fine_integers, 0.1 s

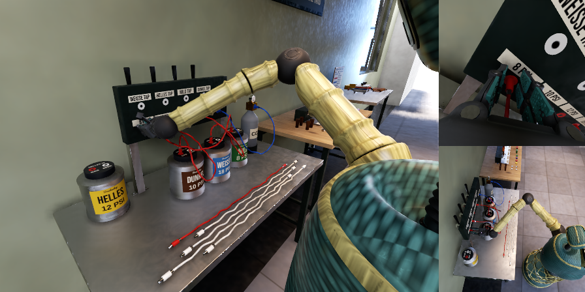R 978 -31 343, 97 -5 -24, 6 -90 43, 28. Base. Camera 81 315 638, 69 -61 -39, -66 -75 0
97808,-3112,34271,22083,4580,17047,2833,0,0,0

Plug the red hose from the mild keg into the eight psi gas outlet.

97743,-3145,34266,22101,4581,17045,3467,11,0,3
